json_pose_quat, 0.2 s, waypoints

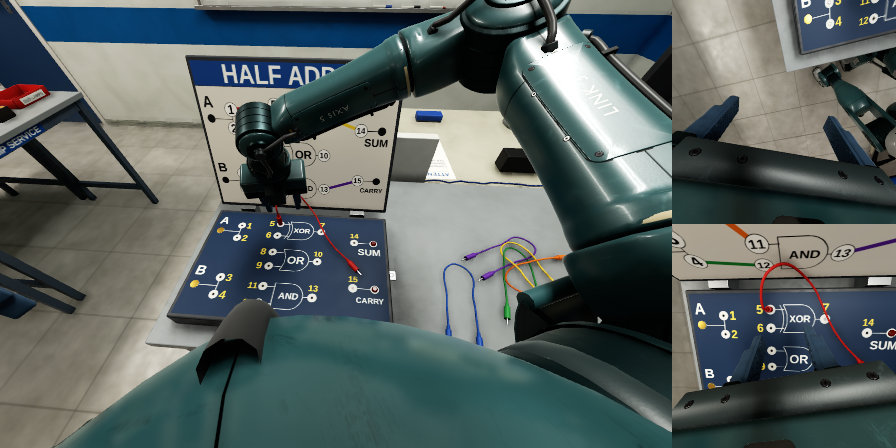R 492 -25 158, 28 -5 -96, -16 -99 0, 50. L 348 321 275, 1 -1 -100, -74 -68 0, 110. Base. Head -17 50. Camera 103 -23 534, 61 -19 -77, -30 -95 0
{"right": {"position": [0.492, -0.025, 0.158], "rotation": [0.012, 0.987, -0.080, 0.141], "gripper": 0.050}, "left": {"position": [0.348, 0.321, 0.275], "rotation": [0.003, 0.916, -0.402, 0.005], "gripper": 0.110}, "base": [0.000, 0.000, 0.000], "head": [-0.304, 0.872]}

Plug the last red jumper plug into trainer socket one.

{"right": {"position": [0.469, -0.050, 0.176], "rotation": [0.001, 1.000, -0.028, 0.009]}, "head": [-0.302, 0.871]}
